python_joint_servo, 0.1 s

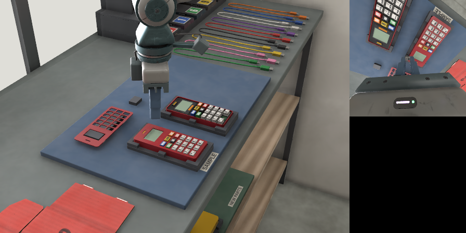R joints 4 44 29 87 -24 54 6, 616 156 68, 1 1 -100, -46 89 0, 12. Torso joints 482. Camera 302 816 556, 31 -76 -57, -92 -38 0
arm.servo_j([0.063, 0.765, 0.511, 1.526, -0.424, 0.949, 0.097])
arm.gripper.move(0.012)
torso.move(0.482)

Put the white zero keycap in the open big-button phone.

arm.servo_j([0.113, 0.629, 0.472, 1.756, -0.362, 0.840, 0.259])
arm.gripper.move(0.008)
